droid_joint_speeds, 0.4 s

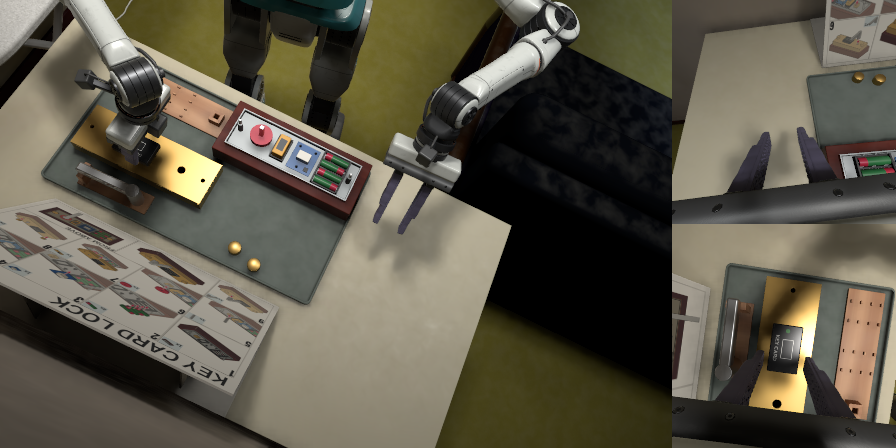R joints 87 26 -88 73 -99 99 149, 548 -199 77, -4 -17 -98, -98 22 0, 62. L joints 70 62 -66 104 -115 68 32, 591 309 126, 56 -10 -83, -17 -99 0, 41. Torso joints 392. Base. Camera 944 121 1044, -33 9 -94, -21 96 16

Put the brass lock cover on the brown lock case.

[-0.08, 0.00, -0.03, -0.02, -0.05, -0.09, 0.00, 0.52, 0.00, 0.00, 0.00, 0.00, 0.00, 0.00, 0.00, 0.68, 0.000, 0.000, 0.000, 0.000]
